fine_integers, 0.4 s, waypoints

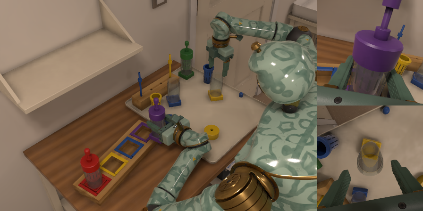R 505 -378 157, 1 0 -100, -96 29 0, 72. L 540 -4 131, 97 -17 -15, -17 -99 1, 54. Base. Camera -66 707 1017, 48 -58 -66, -79 -61 -4
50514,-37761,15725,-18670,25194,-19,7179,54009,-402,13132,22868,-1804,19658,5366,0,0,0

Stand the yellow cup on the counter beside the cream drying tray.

50457,-37830,13632,-18657,25209,-43,7237,56192,-356,13073,22802,-1831,19757,4412,6,4,0
